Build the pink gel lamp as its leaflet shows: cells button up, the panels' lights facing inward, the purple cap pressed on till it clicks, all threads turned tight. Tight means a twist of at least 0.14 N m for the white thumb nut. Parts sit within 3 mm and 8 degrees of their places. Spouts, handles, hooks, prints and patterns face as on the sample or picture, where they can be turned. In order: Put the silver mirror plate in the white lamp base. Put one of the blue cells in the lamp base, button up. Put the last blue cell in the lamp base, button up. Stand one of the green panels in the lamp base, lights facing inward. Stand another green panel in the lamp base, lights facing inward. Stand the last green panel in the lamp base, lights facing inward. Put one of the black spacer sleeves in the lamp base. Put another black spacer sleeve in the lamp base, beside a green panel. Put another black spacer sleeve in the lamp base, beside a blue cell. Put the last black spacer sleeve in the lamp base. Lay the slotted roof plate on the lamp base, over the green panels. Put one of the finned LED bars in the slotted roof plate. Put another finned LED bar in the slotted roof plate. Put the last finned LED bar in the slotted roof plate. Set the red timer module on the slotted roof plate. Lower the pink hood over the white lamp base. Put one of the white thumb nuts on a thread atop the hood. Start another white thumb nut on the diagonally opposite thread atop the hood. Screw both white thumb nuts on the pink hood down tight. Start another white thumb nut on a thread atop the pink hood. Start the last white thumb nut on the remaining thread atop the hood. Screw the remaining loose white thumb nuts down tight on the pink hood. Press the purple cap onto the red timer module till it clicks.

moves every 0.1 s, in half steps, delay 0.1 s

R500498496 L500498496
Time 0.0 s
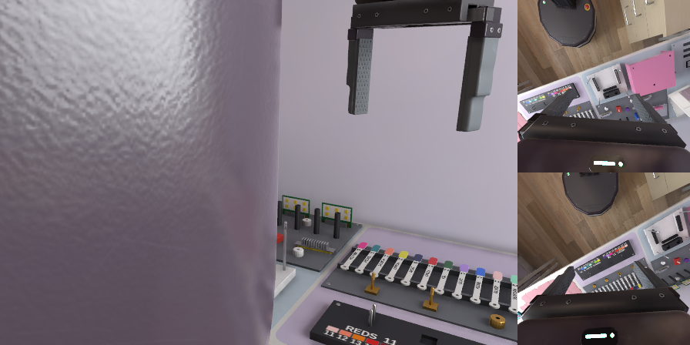C515 R535515353500600500443500582110e526419274 L476519401500600500442500582110e406435378

hold
L498498498
L496500498500498498500
L496500498498496496500
L494502498496496494500
L492504500496496492500
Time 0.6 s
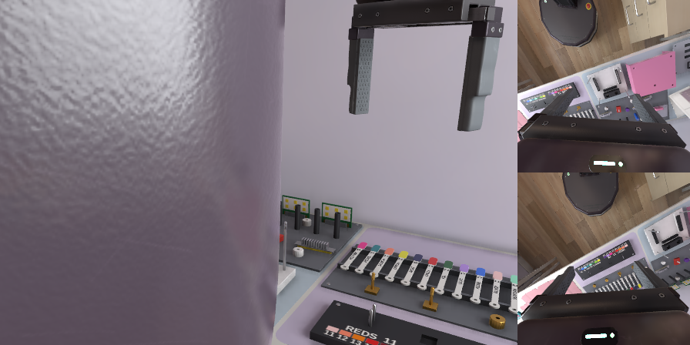C515 R535515353500600500443500582110e526419274 L476519401502600499441502581110e404436378

L492506498496496492500
L494508496496496492500
L496510494493494490500
L498512494491494488500
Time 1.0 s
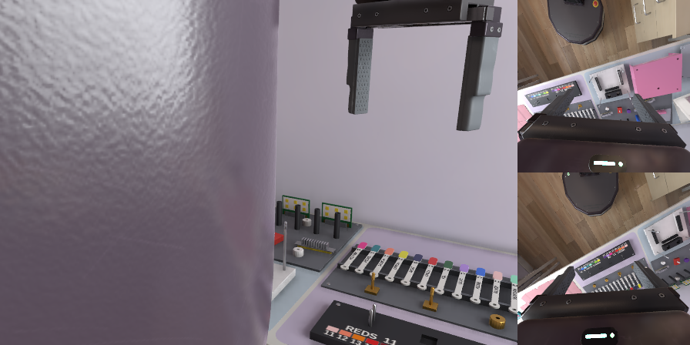C515 R535515353500600500443500582110e526419274 L475521401509599495439509579110e398443379

L499514490489496487500
L505516488489498487500e477546511
L509518483489500487500e481552515
L515520479487500485500e481554513
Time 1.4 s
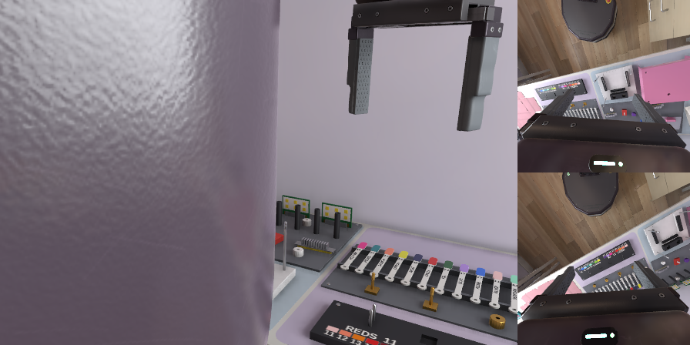C515 R535515353500600500443500582110e526419274 L475524400518598488438520576110e393450379

L521520475487502485500e489556517
L526520469487506485500e495556518
L532520464487508485500e503562522
L538518460487510487500e509564528
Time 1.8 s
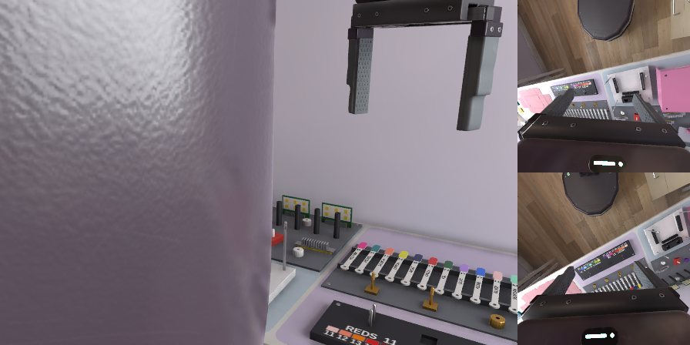C515 R535515353500600500443500582110e526419274 L481530394530593477444537574110e390465383

L544516456487514487500e518556529
L548514451489516487500e526552529
L549510447491518488500e530548532
L549506445493522488500e540540532
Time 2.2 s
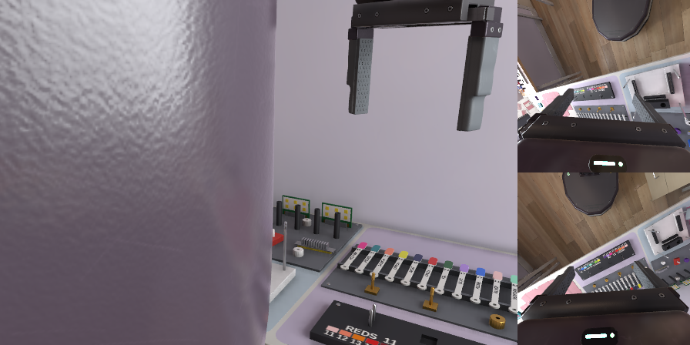C515 R535515353500600500443500582110e526419274 L489533386535587466455547575110e393474388

L547504443495524490500
L543502444498524492500
Re498502506 L541502444500526494500e554516531
L535502448504526496500e556506529
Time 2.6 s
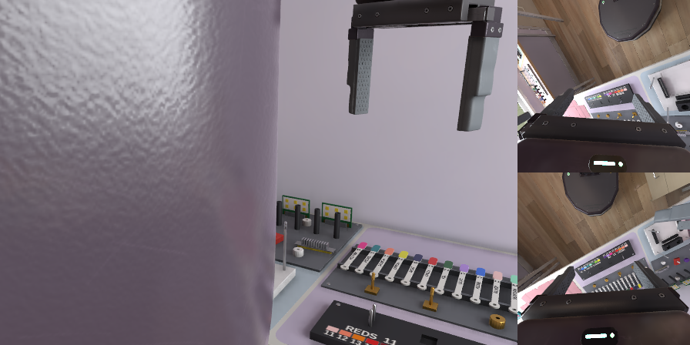C515 R535515353500600500443500582110e526419274 L500535375534583457472553580110e402481395

L533500450508528498500e561494527
L526502455510528499500e559486525
L520500465512526501500e559478519
L513502471514524503500e555470515
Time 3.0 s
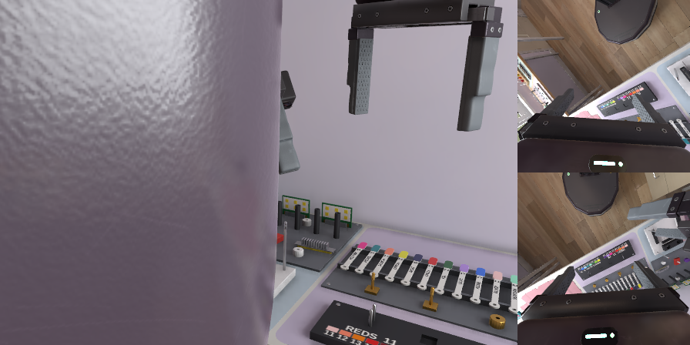C515 R536516353500600500443500582110e526419274 L507535365527585455490549586110e415480401

R498498498 L509504478516522503500e553464509
L503504486518520505500e546460508
L500502496520518505500e540452502
L498502504520516505500e534450498
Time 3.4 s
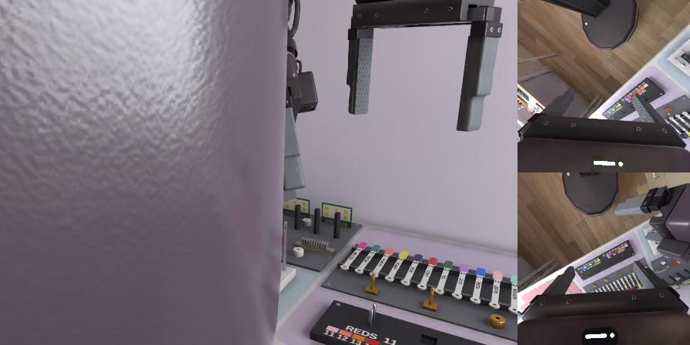C515 R535515353500600500443500582110e526419274 L509536360516591461504538592110e426473403

L497502510520512507500e534450494
L495502514522510507500e532452492
L493498520522510505500e523452489
L489496523520508505500e517454487
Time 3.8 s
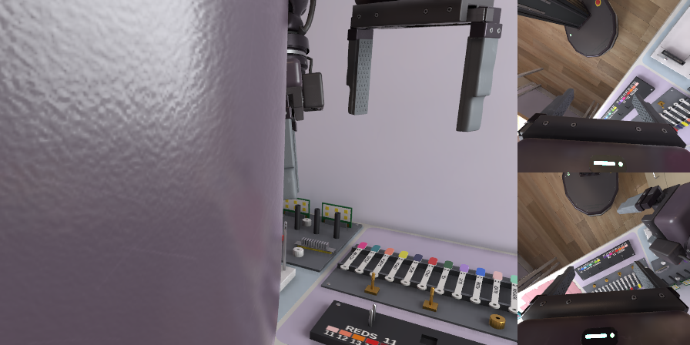C515 R535515353500600500443500582110e526419274 L509537363508597477513522597110e433459401

L489496525518506505500e513460487
L491496524516504505500e515462485
L491494524516502505500e513464485
L491492522514502505500e511468485
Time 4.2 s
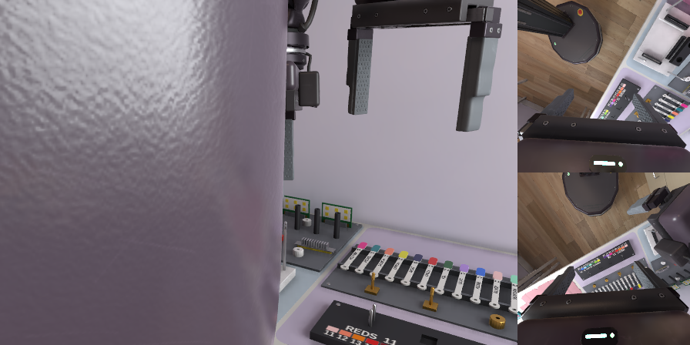C515 R535516353500600500443500582110e526419275 L507537369504599488517511598110e435453399

L491494518512502503500e507474488
L493494514510500503500e506480492
L495494510508500502500e506486494
L496496506e502490494
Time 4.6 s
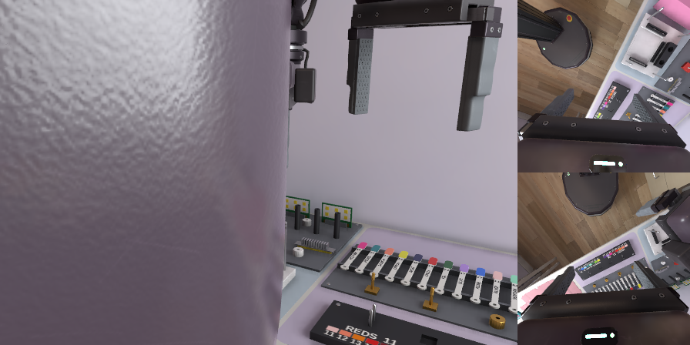C515 R535515353500600500443500582110e526419274 L505535374500600498517502598110e436446396

L498498500502500500500e504494496
Le506500500
hold
hold
